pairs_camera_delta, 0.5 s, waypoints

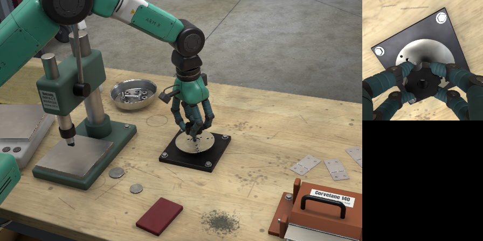R 32 15 1295, 9 83 55, -64 -38 67, 18, tips 20 -18 145, 18 16 144, -18 20 145, -18 -16 144. Camera 818, -9 -83 -55

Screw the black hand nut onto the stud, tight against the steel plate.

position x=+1 y=+0 z=+6 rotation rx=-0.4 ry=-4.1 rz=-3.0 grip=-15 thumb thumb_x=-2 thumb_y=+28 thumb_z=-15 index index_x=+1 index_y=-35 index_z=-21 middle middle_x=+1 middle_y=-41 middle_z=-25 ring ring_x=+1 ring_y=+35 ring_z=-20
